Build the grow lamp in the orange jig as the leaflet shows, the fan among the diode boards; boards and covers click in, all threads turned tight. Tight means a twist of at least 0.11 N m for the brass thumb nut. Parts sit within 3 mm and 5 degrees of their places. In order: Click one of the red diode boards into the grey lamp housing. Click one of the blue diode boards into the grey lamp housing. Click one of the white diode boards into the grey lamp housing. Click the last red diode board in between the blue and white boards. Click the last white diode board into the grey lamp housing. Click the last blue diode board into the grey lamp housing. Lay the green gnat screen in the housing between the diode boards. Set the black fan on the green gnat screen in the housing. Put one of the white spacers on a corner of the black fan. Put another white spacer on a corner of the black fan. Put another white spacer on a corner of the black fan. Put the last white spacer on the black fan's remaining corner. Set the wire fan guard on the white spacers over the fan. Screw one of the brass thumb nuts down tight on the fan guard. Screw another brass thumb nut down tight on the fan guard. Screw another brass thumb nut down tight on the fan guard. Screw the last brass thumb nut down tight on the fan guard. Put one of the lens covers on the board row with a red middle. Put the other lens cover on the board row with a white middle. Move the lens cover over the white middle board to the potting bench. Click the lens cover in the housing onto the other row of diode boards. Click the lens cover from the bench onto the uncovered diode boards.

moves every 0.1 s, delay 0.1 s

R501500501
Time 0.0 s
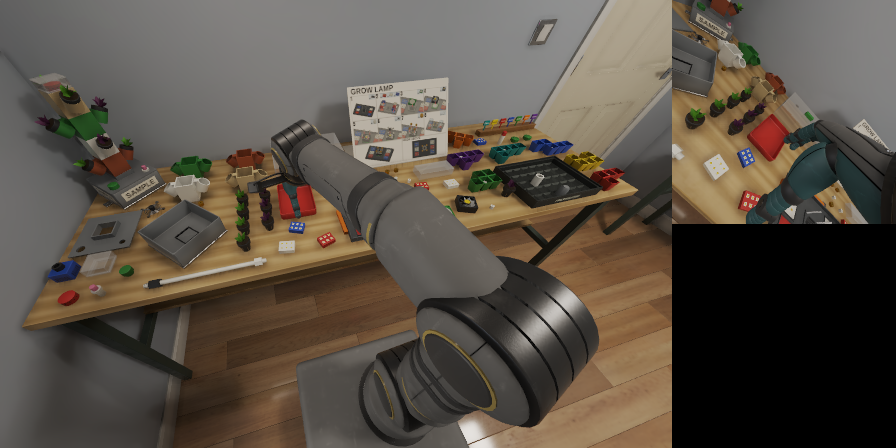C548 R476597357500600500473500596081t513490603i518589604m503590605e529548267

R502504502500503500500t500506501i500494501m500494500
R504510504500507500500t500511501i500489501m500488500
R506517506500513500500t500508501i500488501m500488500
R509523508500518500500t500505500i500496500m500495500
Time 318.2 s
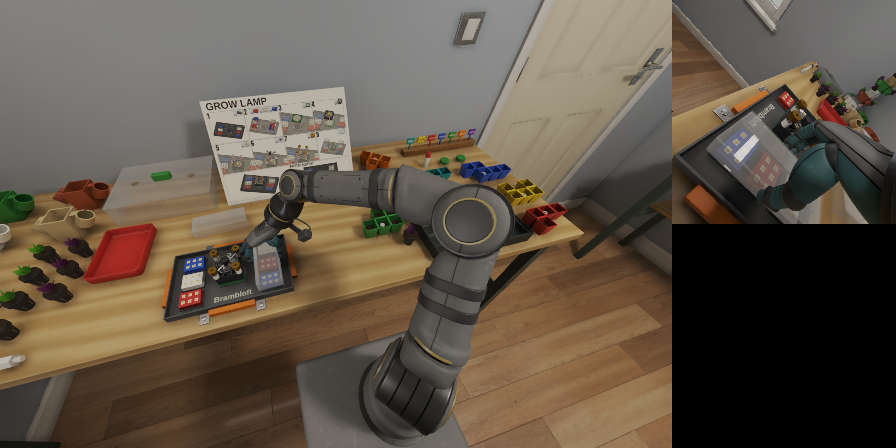C548 R458625338500600500404500473052t513507604i518572605m504572605e545560306

R500484500t501525496i499485498
Rt501524496
Rt501523497i500486499m500493499
hold
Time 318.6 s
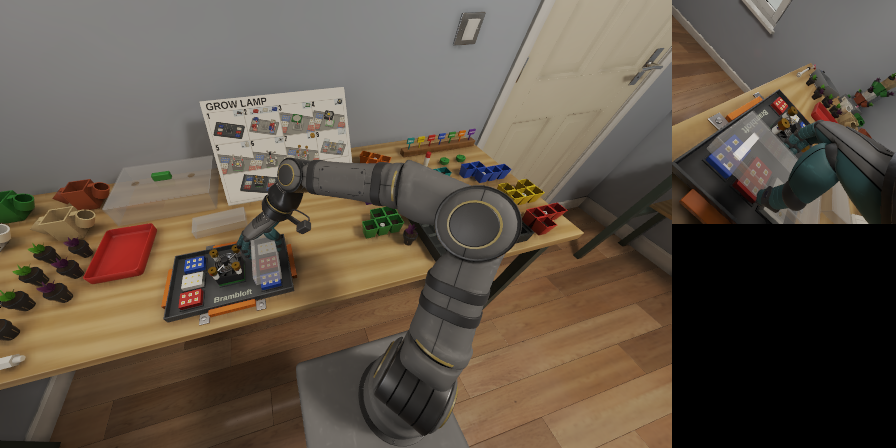C548 R458621338500600500404500473052t513507604i517572605m503572605e545559305

Rt501522497
hold
hold
Ri499487499
Rt501521497
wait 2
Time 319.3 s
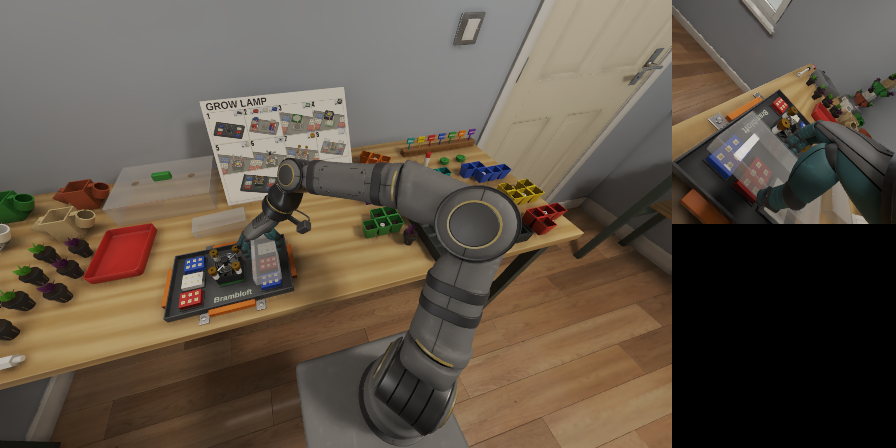C548 R458621338500600500404500473053t513507604i517572605m503573605e545559305

R501509501t501527495i500482498m500491498
R501517501500501501500t501529495i500481498m500490499
R501520500
R501516500
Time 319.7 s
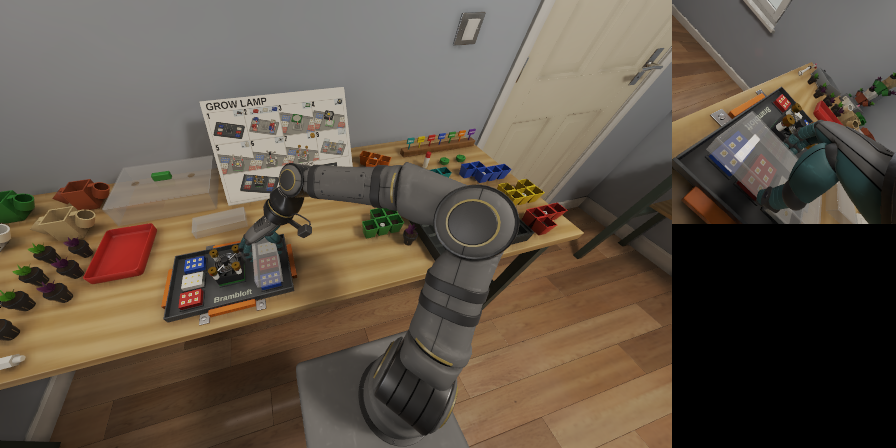C548 R458626338500600500404500473052t512507604i518572605m503573605e546560306

R501511500
R501508501
R500506501
R500505500
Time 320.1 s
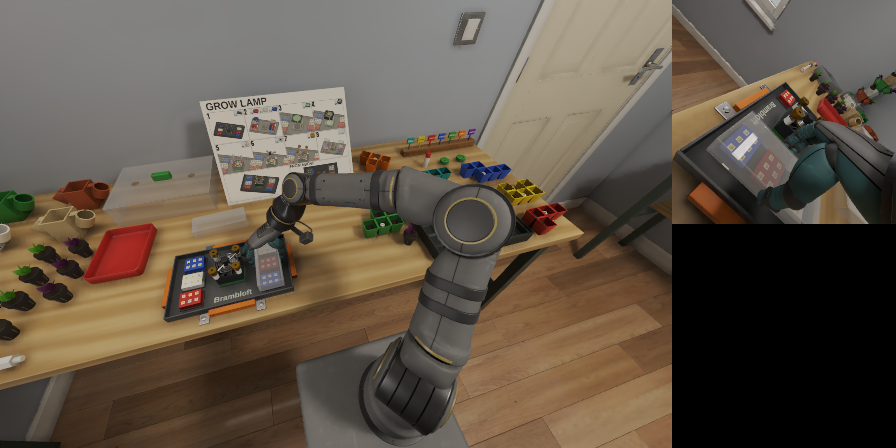C548 R458629338499600500404499474052t512508604i518572605m503573605e546561307

R499503500500499500500
R499501500
R500500500501501500500
R501500499
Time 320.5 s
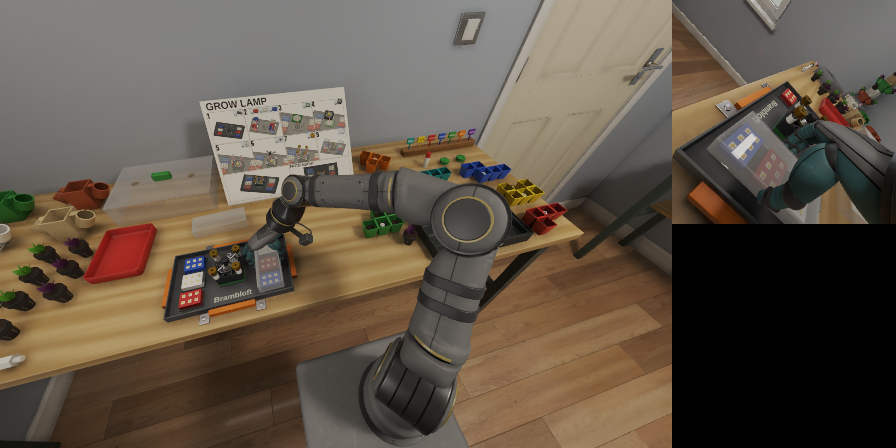C548 R457631338500600500404500473052t512508604i518572605m503573605e545561308

R502500499500500500500
R503500500500498500500
R502500502
R502500503500500500500
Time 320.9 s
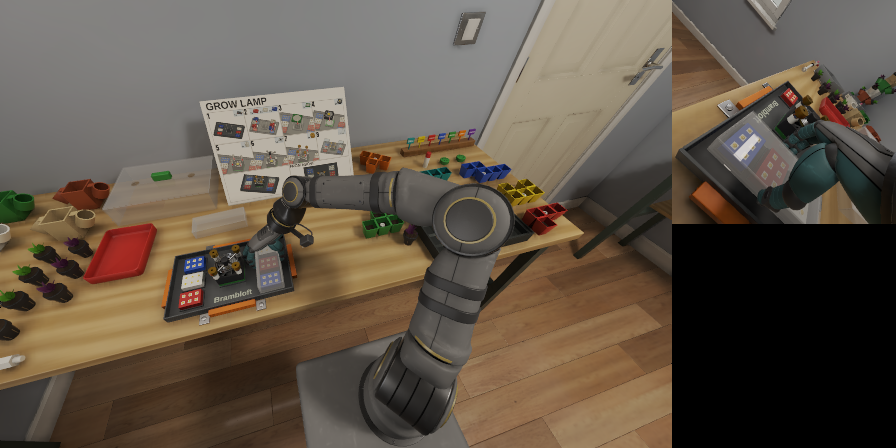C548 R458631338500600501404500473052t512508604i518572605m503573605e546561308

R500500503500502500500
R499500502
hold
R500499499500499500500
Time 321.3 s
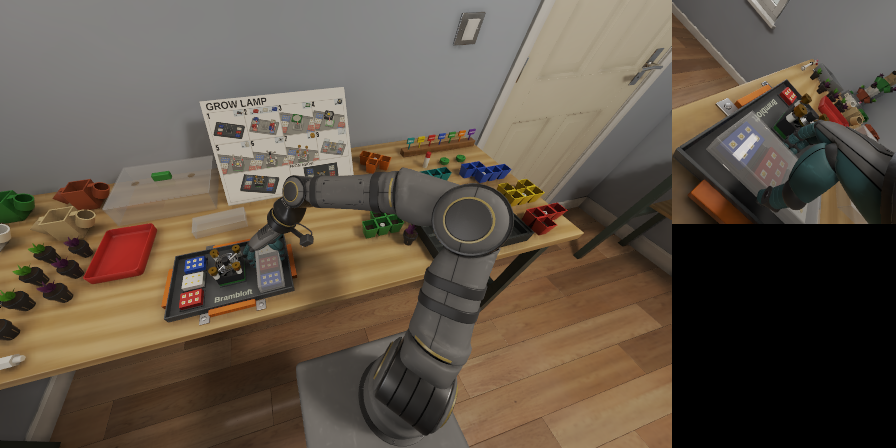C548 R458631339500600501403500474052t512508604i518572605m503573605e546561308

hold
hold
Rt503529495i499481498m501489498
hold
hold
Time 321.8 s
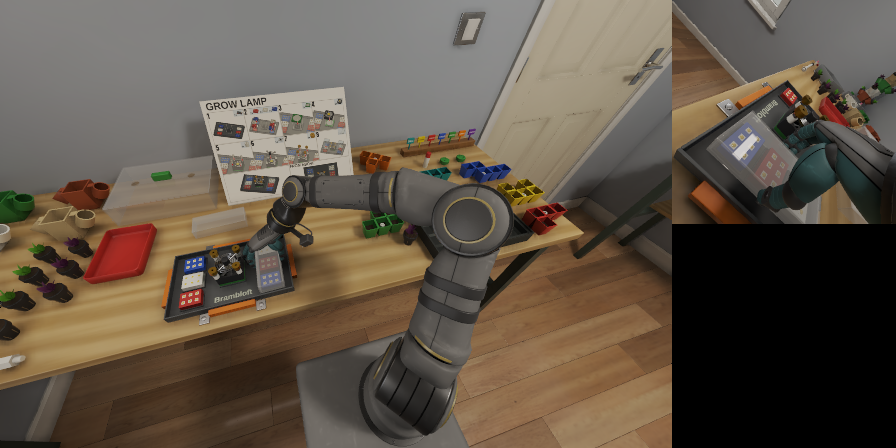C548 R458631338500600501404500473052t513508605i518572605m504573605e546561308

Rt503535491i499477496m500487497
Rt503537490i499476496
R500504501
R501508500
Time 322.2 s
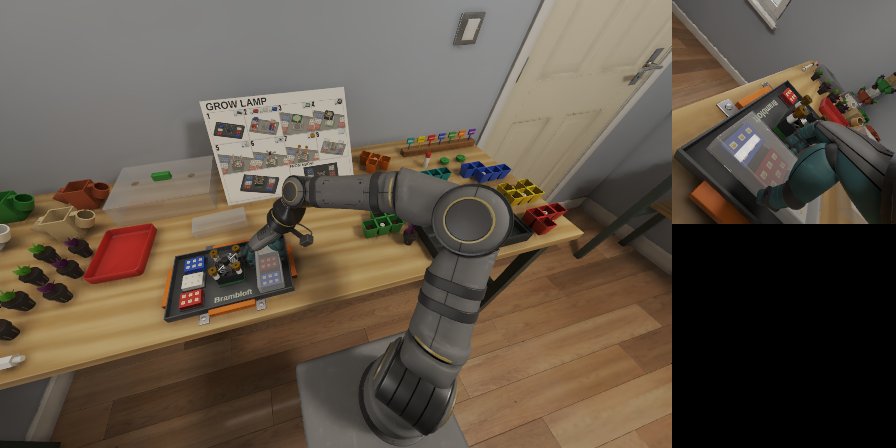C548 R458631338500600501404500473052t513508605i518572605m503572605e546561308

R501512500
R501515500
hold
hold
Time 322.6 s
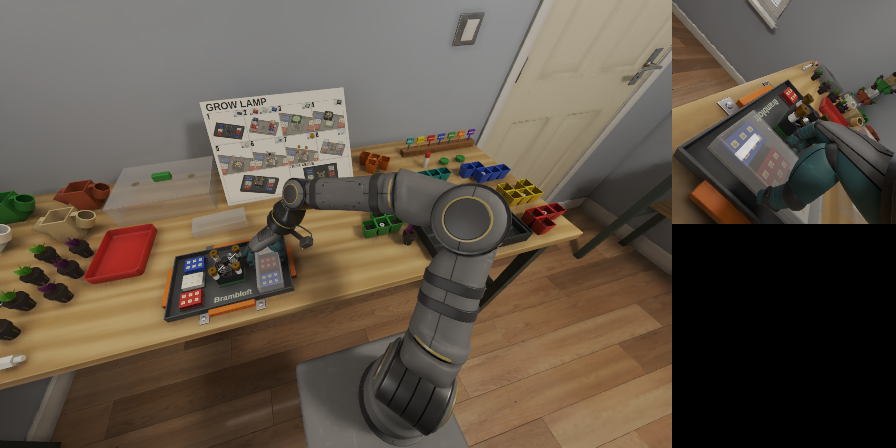C548 R457632339499600501404499473052t512507604i517571605m503572604e545562309

Rm500489499
hold
hold
R501515501
R501517501
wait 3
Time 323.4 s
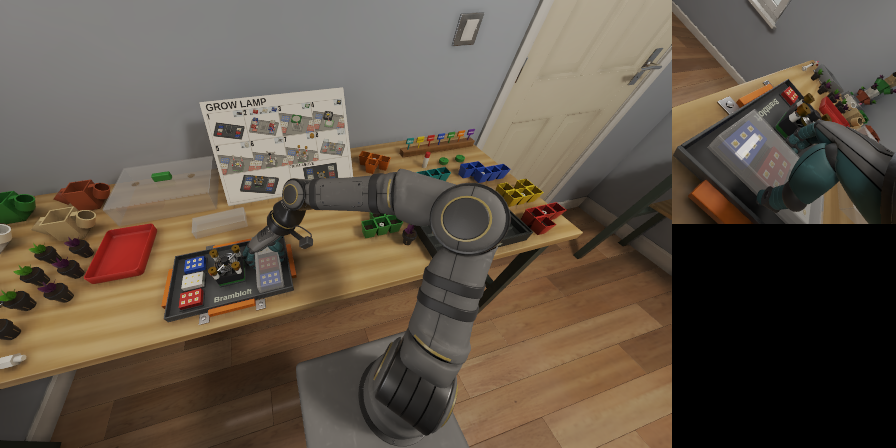C547 R457632339499600501404499473052t512507604i517571605m503572604e545562310

R501510501
R501504501
R501499501
R501496500
R501496500
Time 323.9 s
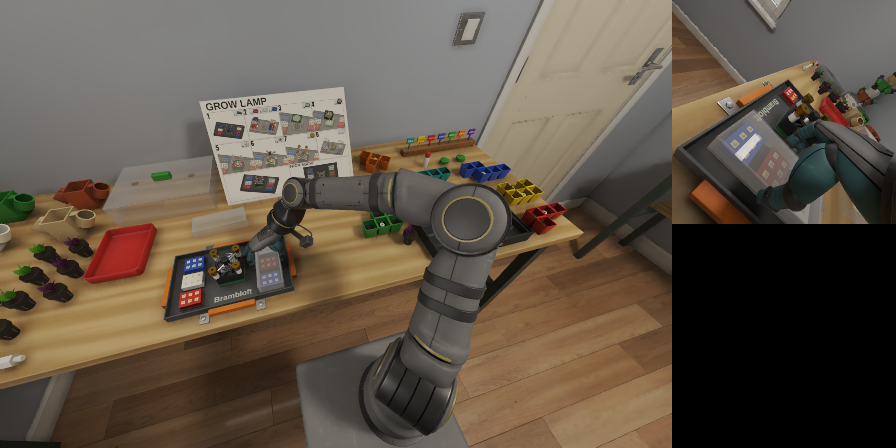C548 R458631338499600501404499473052t513507604i518571605m503572604e546561308

hold
hold
hold
hold
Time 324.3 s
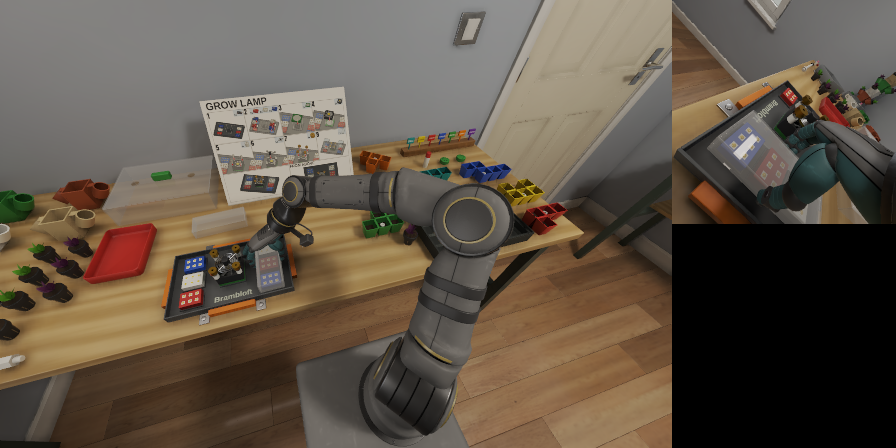C548 R458631338500600500404500473052t513507604i518571605m503572605e546561308

R500490501t503533493i500480498m501490499
R500481501t502530494i500482498
R500475501t502527495i500484498m500491499
R501477500499500500500t502525496m500491499
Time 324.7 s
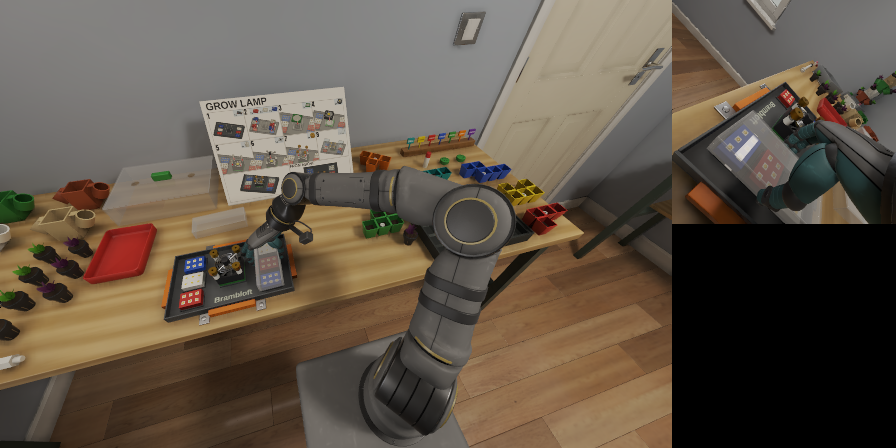C548 R458627338500600501404500473052t513508604i518572605m504573605e546560306

R501484500t502524497i499485499m500492499
Rt502523497
R500498501i499486499
Rt502522497
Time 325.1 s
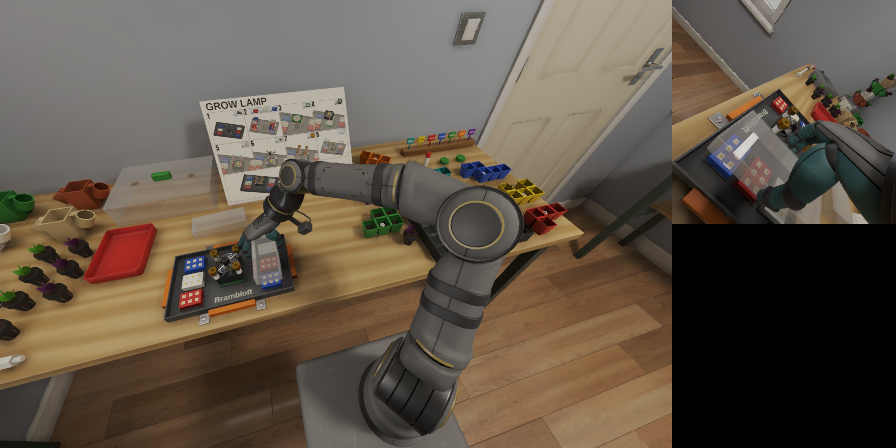C548 R458621338500600500404500473053t513507604i518572605m504573605e546559305

Rm500493499
Rt502525496i499484499m500492499
R500504500500499501500t502529495i499482498m500490499
R500508500
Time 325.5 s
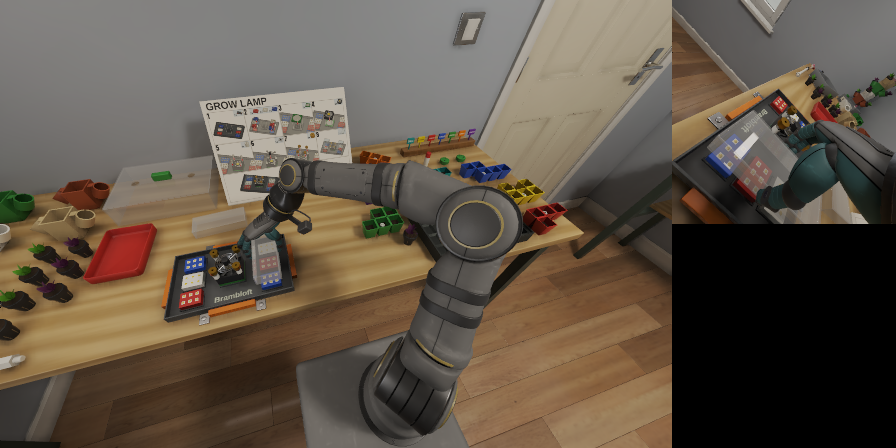C548 R458621338500600500404500473053t513507604i518572605m503573605e546559305

R500512500i500481498
R501512500t502529494
R501513500
R501512500501500500500
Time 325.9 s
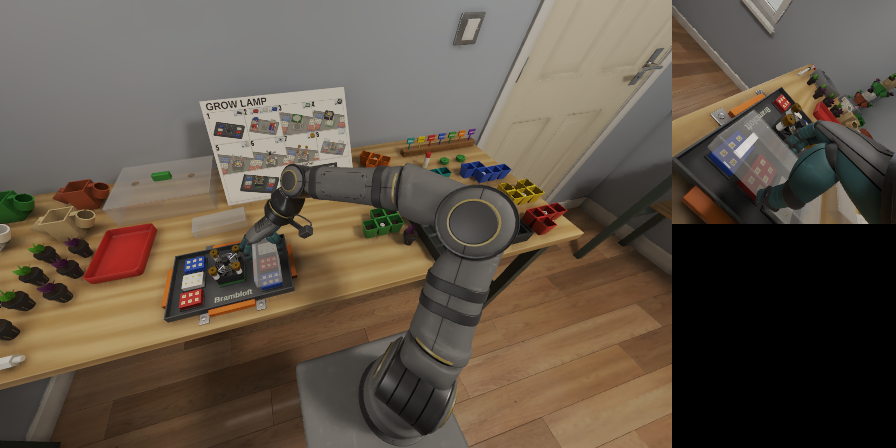C548 R458626338499600500404499472052t513508604i518572605m503573605e546561307

R500511501
R500508500
R500506500
R501504500
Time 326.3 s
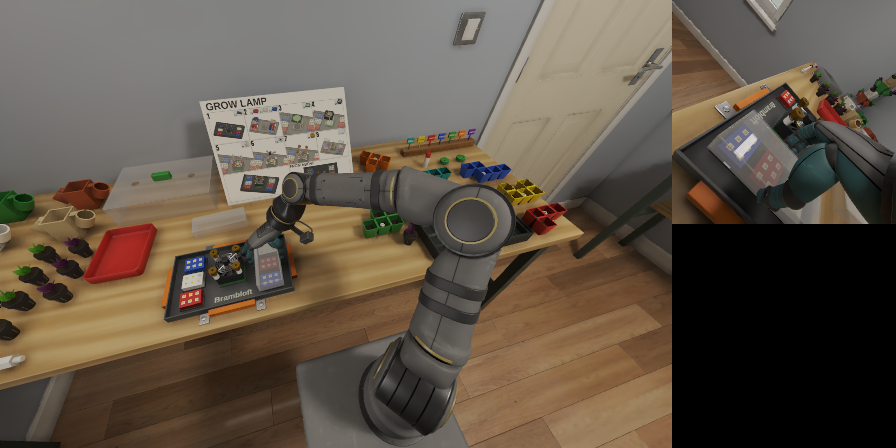C548 R458630338499600501404499472052t513508604i518572605m503573605e546561308

R500503501
R499502501500499500500
R499501500500501500500
R501500499500502500500
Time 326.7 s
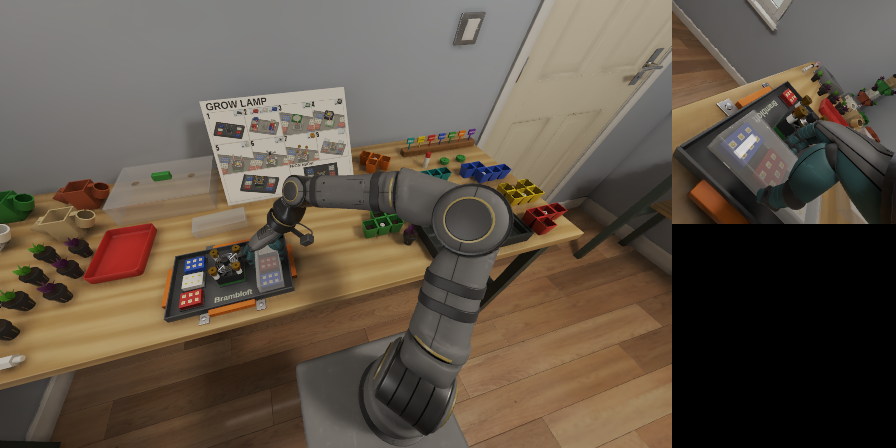C548 R457631338499600501404499472052t513508604i518572605m503573605e546562308

R502500499500501500500
R503500500500498500500
R502500501
R501499502
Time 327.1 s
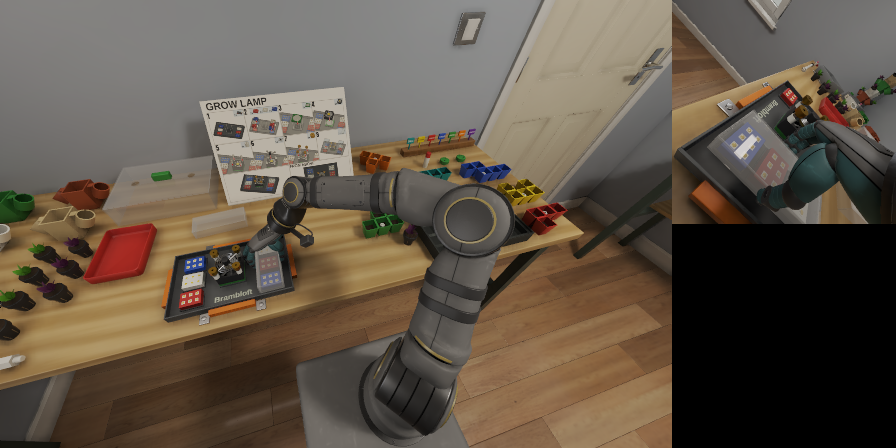C548 R458631338499600501404499473052t513508604i518572605m503573605e546561308

R500499503500502500500
R499499502
hold
R500500499500499500500
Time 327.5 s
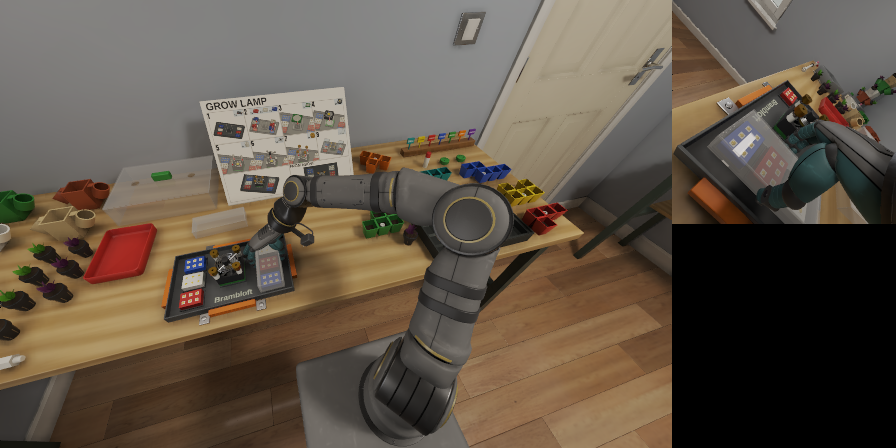C548 R458631339499600501404499473052t513508604i518572605m504573605e546561308

hold
hold
hold
hold
R500501501
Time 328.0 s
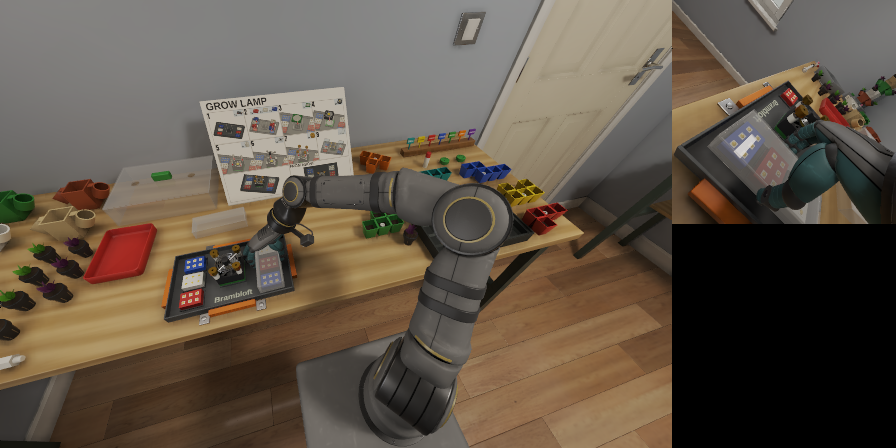C548 R458631338499600501404499472052t513508604i518572605m504573605e546562308

hold
R500502500
hold
hold
hold
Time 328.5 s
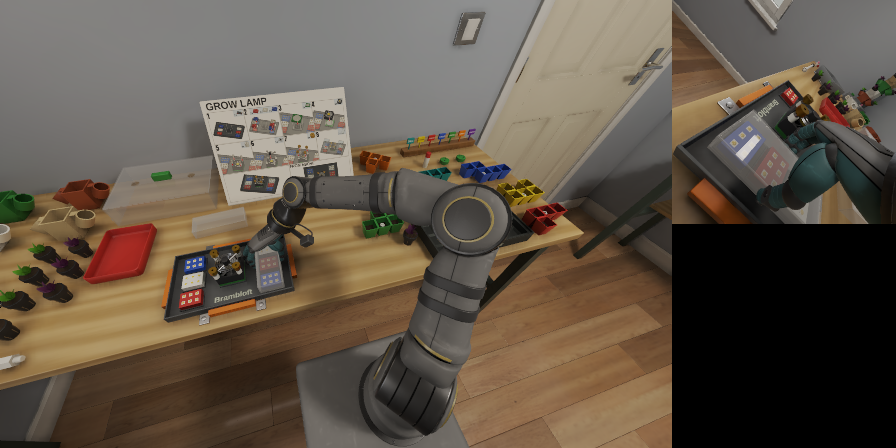C548 R458631338499600501404499472053t513507604i518572605m503573605e546562308

Rt500515498i500490499m500495499
R500500500t500501500i500500501m500499500
Rt500499500i500501500m500501500
R500498500t500499500i500502500m500502500
R500494500t500499500i500502500m500503500
R500488500t500498500i500503500m500503500
R501485500t500492500i500507500m500507500
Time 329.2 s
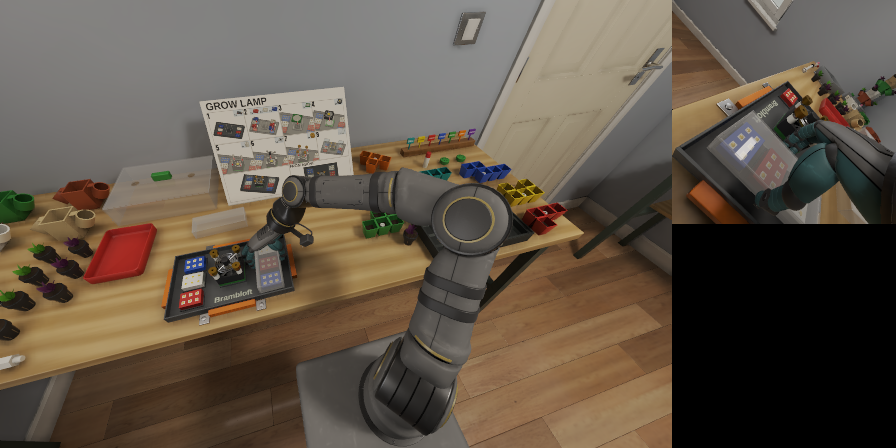C548 R458630338499600501404499472059t513504604i518576606m503576605e546561308

R501485500499500499500t500494500i500505500m500504500
R501490500t500496500i500502500m500501500
R500495500i500498500
Rt500501500
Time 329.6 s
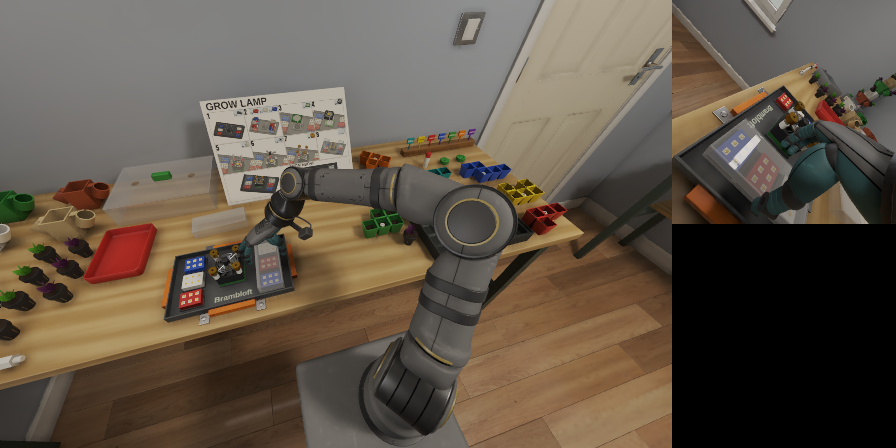C548 R458626338500600500404500472068t513499604i518579606m503579605e546560306

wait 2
R500499501t500503500i500499500m500497500
Rt500509500i500493500m500492500
R501498501t500513500i500490500m500488500
Rt500512500i500490500m500488500
Rt500511500i500490500m500490500
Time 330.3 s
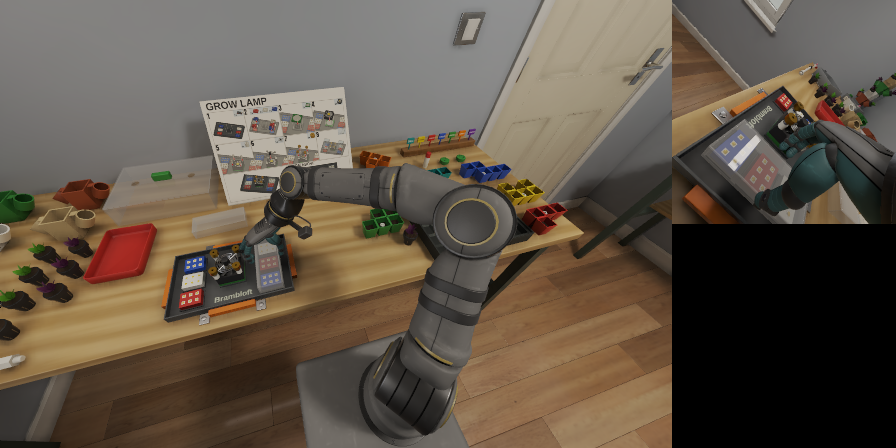C548 R458625338500600500404500472053t513506604i518573606m503572605e545560306

Rt500504500i500496500m500495500
R500501501t500503500i500495500m500497500
R500502500
R500502500t500509498i500491498m500496499
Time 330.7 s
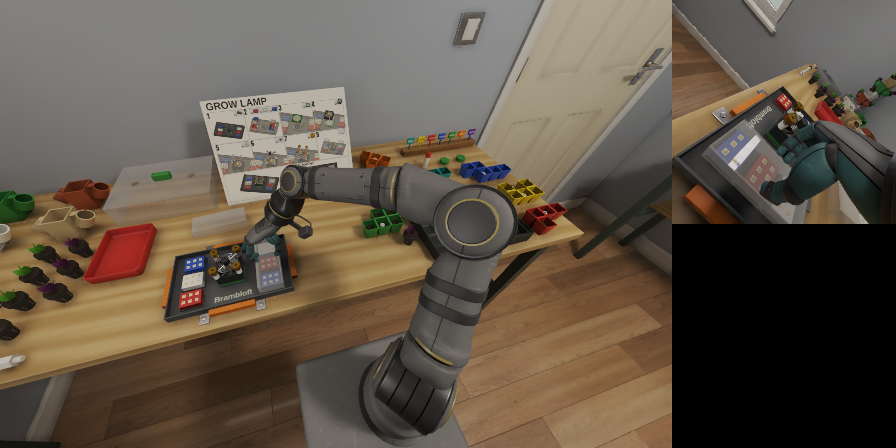C548 R458625338500600500404500472036t513515605i518564606m503563605e545560307

R500502500t500501500i500497500m500499500
R500502501t500510498i500493498m500496499
R501503501t500497501i500503501m500501501
R501506500i500503500m500501500
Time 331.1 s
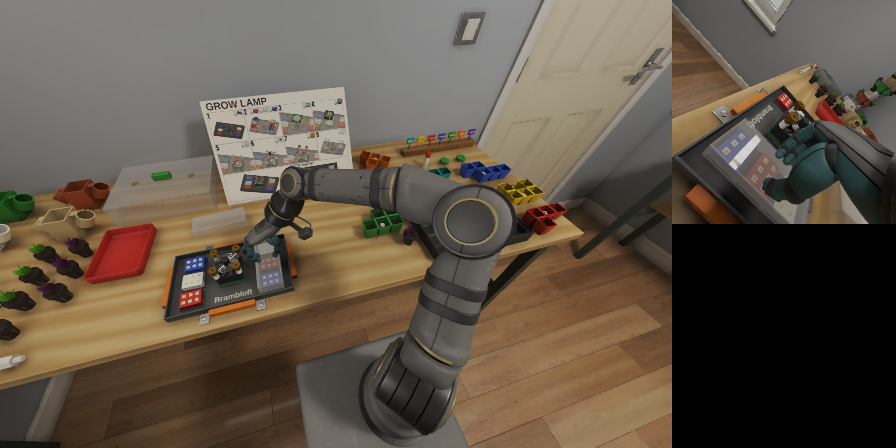C548 R458626338500600500404500472025t513521604i518557605m503560605e545561307

R501509500
R500513500
R500516500t500496501i500503501
R501517501500500500500t500496501i500504501m500502501
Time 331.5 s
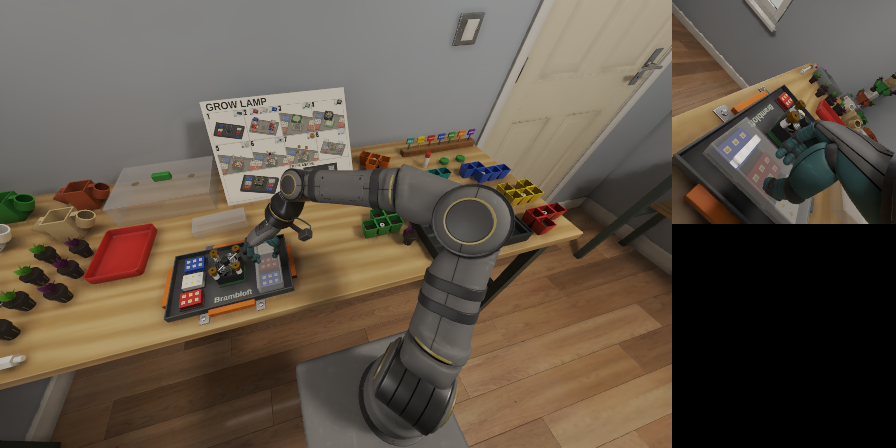C548 R457627339500600500404500472028t513519604i518559605m503560605e544561308

Rt500496501i500505501
Rt500495501i500506501
R501517501m500503501
Ri500507501
Rt500494502i500508502
hold
R501518501t500493502i500509502m500504502
hold
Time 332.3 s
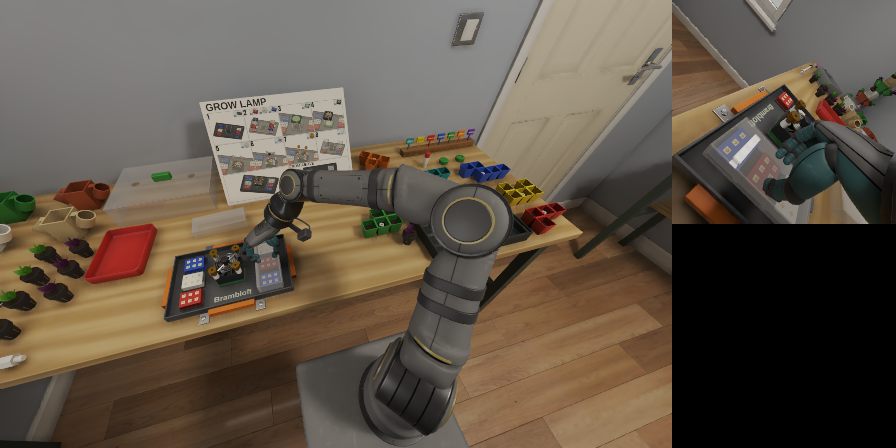C547 R457627339500600501404500473028t513520604i518559605m504561605e544561308

Rt500492502i500510502
Rt500491502i500511502
hold
R498501502
Ri500512501
Rt500490501
Rt500498500
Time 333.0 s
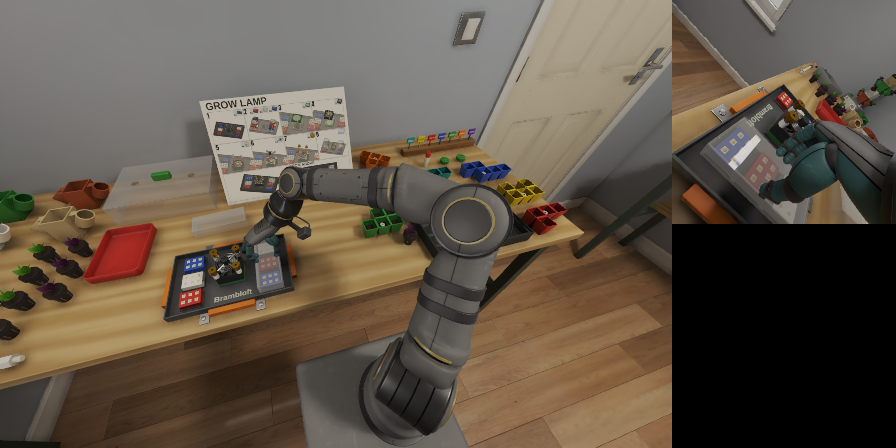C548 R457626339500600500404500472040t513512606i518566606m504563606e545561307

R500502500t500504499i500504500m500501501
R501503500t500506499i500495500m500501501
R502507499t501516497i500499499m500497499
R503511499t502524494i500492499m500493498
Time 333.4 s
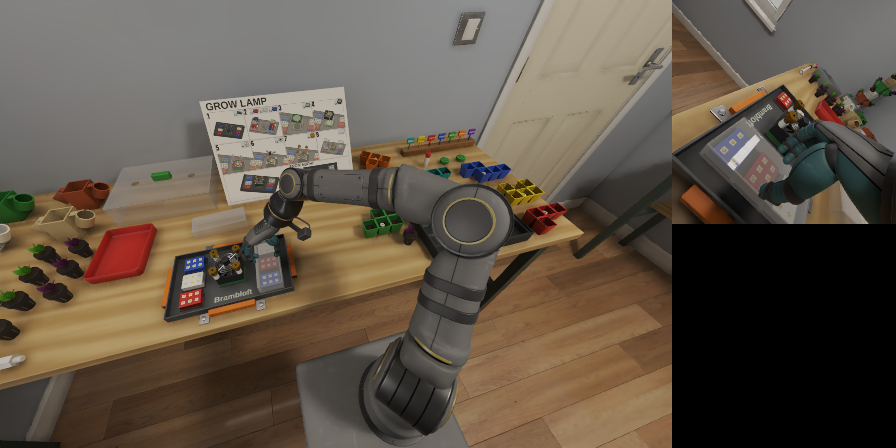C548 R457627339499600501404499473038t512514605i518567606m503562606e545561307

R503508499t503532490i499487497m500489496
R501505499t504532490m500490497
R501503500t503525491
Rt499480506i501496501m500508503
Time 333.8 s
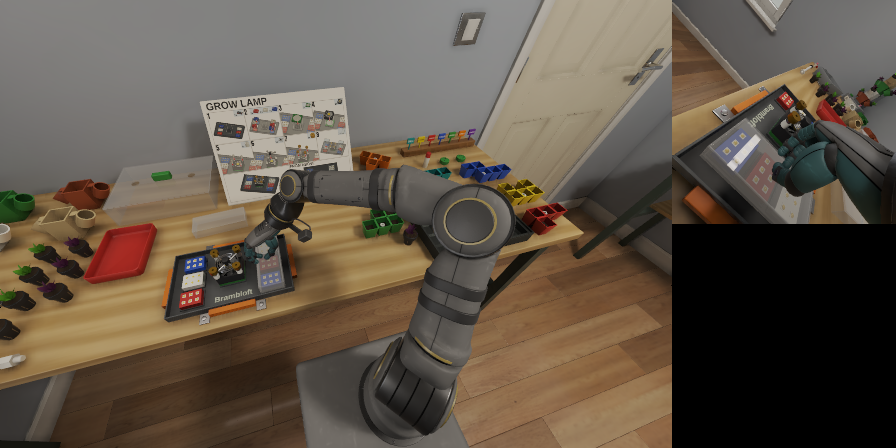C548 R457627338499600500404500473001t515544596i517564605m503551602e546561307

Rt498474508i501496500m500510503
Ri501494500
R502503501500500499500t499488502i501493500
Rt499489501i501492499m500504501
